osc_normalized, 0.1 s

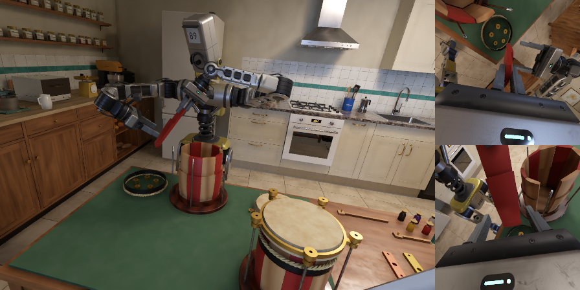R 446 -100 269, -53 64 -57, 81 58 -11, 75. L 392 -7 346, 26 -51 -82, 53 -64 56, 12. Base. Camera 1272 341 572, -91 -19 -36, -23 97 8

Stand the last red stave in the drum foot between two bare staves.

[0.030, -0.056, 0.038, -0.030, -0.025, 0.000, -0.36, 0.058, 0.017, 0.059, 0.081, 0.015, -0.032, 0.99, 0.000, 0.000, 0.000]
